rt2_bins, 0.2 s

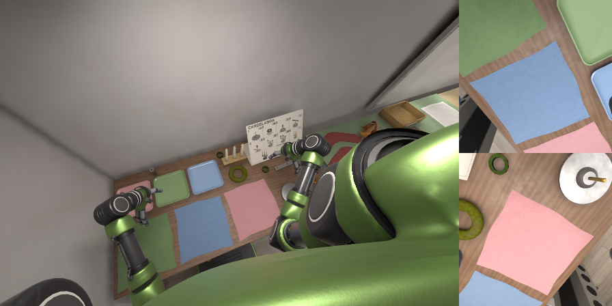R 380 -417 314, 0 0 -100, -82 -57 0, 126, tips 0 -75 146, 12 74 147, -12 74 147. L 399 234 303, 0 0 -100, 82 -57 0, 126, tips 0 75 145, 12 -74 147, -12 -74 147. Base. Head -20 58. Camera 100 -21 1062, 49 -18 -85, -34 -94 0

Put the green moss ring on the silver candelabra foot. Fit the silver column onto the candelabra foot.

0 128 129 128 128 128 128 0 128 128 128 128 128 128 128 128 128 128 129 128 128 128 128 0 128 128 128 128 128 128 128 128 128 142 146 128 128 128
